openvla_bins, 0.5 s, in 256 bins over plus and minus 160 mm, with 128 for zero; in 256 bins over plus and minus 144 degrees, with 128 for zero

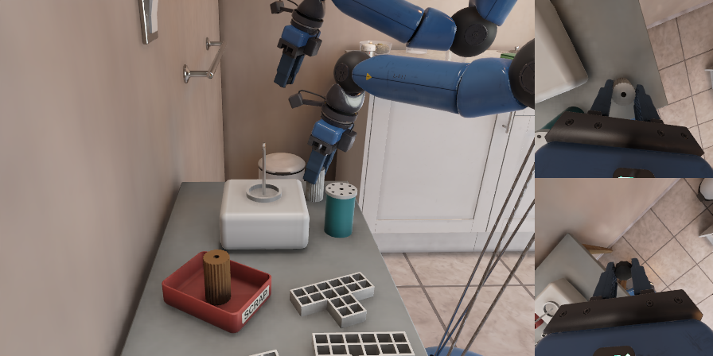R 41 -232 1028, -31 77 55, 52 -35 78, 28. L 101 -12 919, -26 81 53, 50 -36 79, 39. Base. Camera 428, 1 -91 -41

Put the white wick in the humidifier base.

128 128 128 128 128 128 0 128 117 122 128 128 128 87 128 128 128
